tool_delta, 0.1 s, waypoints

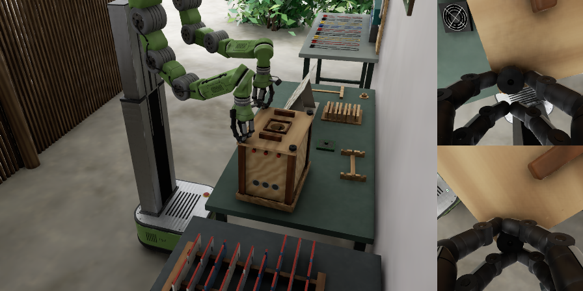R 63 779 1281, 0 100 0, 56 0 -83, 0, tips 19 -12 147, 18 -1 144, -18 10 147, -18 1 143. L 169 777 1567, 0 100 0, -65 0 -76, 24, tips 21 20 146, 18 -20 147, -18 -7 147, -18 7 147. Base. Camera 1085, -2 54 84, 100 4 0

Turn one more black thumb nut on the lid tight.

R498500500500500500512t500491500i500517501m500511500r500482502 L498501500500500498511t498508499i500492499m500489499r500511499 B500500500
